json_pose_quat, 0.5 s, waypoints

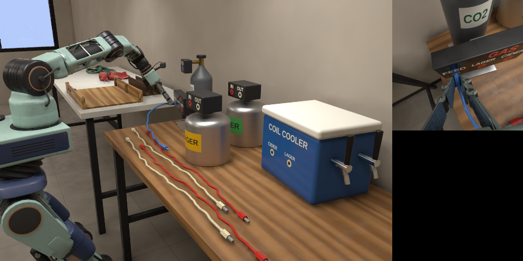R 738 326 130, 50 -24 -83, -40 -91 2, 17. Base. Camera -205 -1123 542, 58 75 -32, 79 -61 -1
{"arm": {"position": [0.738, 0.326, 0.130], "rotation": [0.067, 0.937, -0.195, 0.282], "gripper": 0.017}, "base": [0.000, 0.000, 0.000]}

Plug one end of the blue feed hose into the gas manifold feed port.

{"arm": {"position": [0.750, 0.321, 0.129], "rotation": [0.066, 0.936, -0.196, 0.287], "gripper": 0.001}}
